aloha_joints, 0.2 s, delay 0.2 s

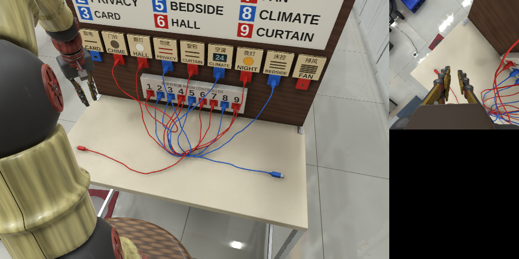R joints -28 24 33 79 3 38 -19, 606 316 190, 9 8 -99, 70 -71 1, 20. Torso joints 313. Camera -42 -175 820, 66 12 -74, 17 -99 -1
[-0.489, 0.415, 0.580, 1.374, 0.046, 0.655, -0.324, 0.15, 0.313]

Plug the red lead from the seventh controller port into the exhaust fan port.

[-0.535, 0.381, 0.651, 1.453, 0.109, 0.551, -0.628, 0.15, 0.313]
